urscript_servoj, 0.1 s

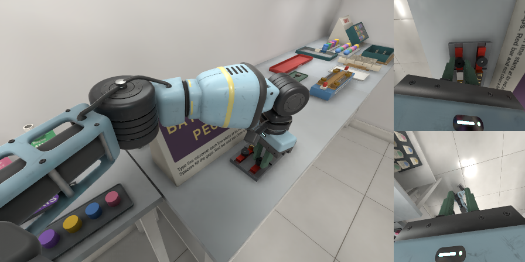R joints 116 82 -57 127 107 -111 78, 361 -383 985, 0 2 -100, -49 -87 -1, 26. L joints 124 1 -94 59 93 -87 -164, 597 -16 848, 0 1 -100, 68 74 1, 22. Torso joints 332. Base. Head 21 40. Camera 217 31 1242, 71 27 -65, 36 -93 0
servoj([2.0215, 1.4257, -0.9987, 2.2178, 1.8618, -1.9333, 1.3619]) # right
rq_move(194) # right
servoj([2.1560, 0.0143, -1.6479, 1.0329, 1.6253, -1.5234, -2.8685]) # left
rq_move(204) # left
set_torso([0.332])
set_base([0.000, 0.000, 0.0000])
set_head([0.3667, 0.7048])

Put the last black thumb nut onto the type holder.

servoj([2.1521, 0.0128, -1.6473, 1.0287, 1.6289, -1.5242, -2.8699]) # left
rq_move(255) # left
